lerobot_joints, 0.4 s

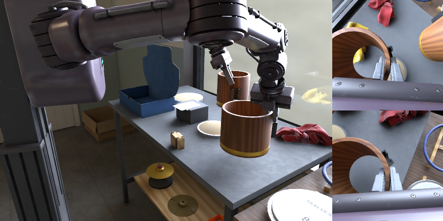R joints 101 36 -113 83 -48 9 -84, 643 -130 179, 33 31 -89, 70 -71 1, 11. L joints 80 39 -70 79 -74 -10 -93, 645 155 223, 36 -29 -89, -62 -79 1, 11. Torso joints 718. Base. Camera 160 -779 507, 20 91 -37, 97 -23 -3
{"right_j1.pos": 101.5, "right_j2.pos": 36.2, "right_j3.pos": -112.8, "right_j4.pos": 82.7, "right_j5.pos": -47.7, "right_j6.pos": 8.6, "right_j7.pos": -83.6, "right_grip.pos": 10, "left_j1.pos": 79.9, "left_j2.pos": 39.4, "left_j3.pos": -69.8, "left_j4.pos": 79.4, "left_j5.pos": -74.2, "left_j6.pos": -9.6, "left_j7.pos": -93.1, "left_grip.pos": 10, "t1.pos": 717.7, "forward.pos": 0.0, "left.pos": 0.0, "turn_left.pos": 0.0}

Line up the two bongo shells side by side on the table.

{"right_j1.pos": 103.1, "right_j2.pos": 36.3, "right_j3.pos": -116.1, "right_j4.pos": 80.2, "right_j5.pos": -46.5, "right_j6.pos": 22.6, "right_j7.pos": -105.0, "right_grip.pos": 0, "left_j1.pos": 79.5, "left_j2.pos": 28.3, "left_j3.pos": -73.1, "left_j4.pos": 73.6, "left_j5.pos": -71.6, "left_j6.pos": -7.0, "left_j7.pos": -103.6, "left_grip.pos": 0, "t1.pos": 718.1, "forward.pos": 0.0, "left.pos": 0.0, "turn_left.pos": 0.0}
